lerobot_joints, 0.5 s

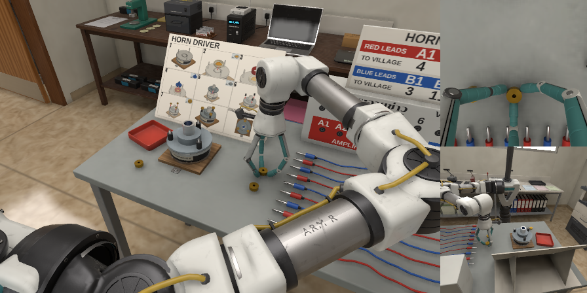R joints 123 54 -101 93 -80 93 -105, 608 -258 831, 0 0 -100, 79 -62 0, 25, tips 0 -19 199, 18 10 199, -15 9 199. Torso joints 153. Base. Camera 0 -333 1385, 75 25 -61, 32 -95 0
{"j1.pos": 123.2, "j2.pos": 54.4, "j3.pos": -101.2, "j4.pos": 92.6, "j5.pos": -80.3, "j6.pos": 92.5, "j7.pos": -104.6, "grip.pos": 14, "thumb_x.pos": 0.0, "thumb_y.pos": -19.2, "thumb_z.pos": 198.6, "index_x.pos": 17.6, "index_y.pos": 9.5, "index_z.pos": 198.9, "middle_x.pos": -15.5, "middle_y.pos": 9.1, "middle_z.pos": 198.7, "t1.pos": 153.4, "forward.pos": 0.0, "left.pos": 0.0, "turn_left.pos": 0.0}

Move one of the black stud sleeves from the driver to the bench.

{"j1.pos": 124.6, "j2.pos": 54.1, "j3.pos": -100.3, "j4.pos": 92.0, "j5.pos": -79.4, "j6.pos": 94.5, "j7.pos": -104.7, "grip.pos": 17, "thumb_x.pos": 0.0, "thumb_y.pos": -21.3, "thumb_z.pos": 198.5, "index_x.pos": 18.5, "index_y.pos": 9.9, "index_z.pos": 198.9, "middle_x.pos": -18.5, "middle_y.pos": 11.1, "middle_z.pos": 198.7, "t1.pos": 153.4, "forward.pos": -0.1, "left.pos": -0.1, "turn_left.pos": 0.0}
